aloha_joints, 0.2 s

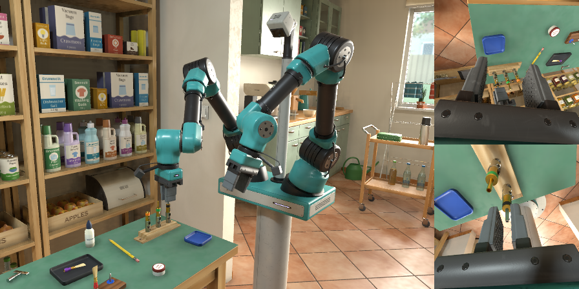R joints -23 48 95 -25 48 -129, 650 -33 114, 0 0 -100, -16 -99 0, 14. L joints -9 25 115 -25 25 -65, 607 213 200, 31 -20 -93, 95 0 32, 50. Camera 1364 788 518, -74 -64 -20, -65 76 3
[-0.157, 0.430, 2.013, -0.437, 0.440, -1.131, 0.54, -0.402, 0.846, 1.650, -0.440, 0.839, -2.249, 0.15]

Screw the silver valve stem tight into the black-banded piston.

[-0.157, 0.430, 2.013, -0.436, 0.441, -1.131, 0.54, -0.402, 0.846, 1.650, -0.441, 0.838, -2.689, 0.15]
